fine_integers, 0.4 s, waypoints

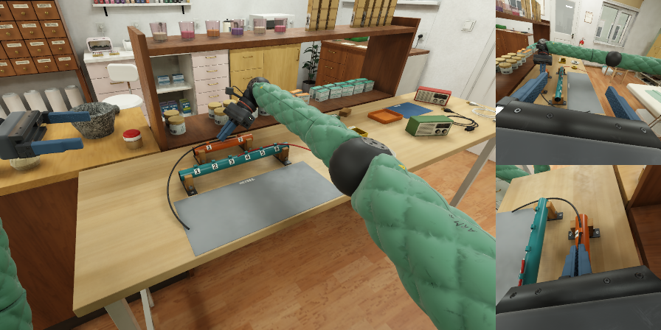R 858 346 929, -61 47 -64, 60 80 1, 3. L 490 498 1111, 61 -79 -7, -79 -61 -5, 110. Camera 147 33 1340, 79 24 -57, 29 -96 0
85764,34633,92943,-7185,-21762,-3526,296,48980,49806,111057,17358,-8997,16550,11000

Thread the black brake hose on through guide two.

85995,34473,92950,-7145,-21751,-3485,13,48978,49803,111062,17357,-9011,16562,11000
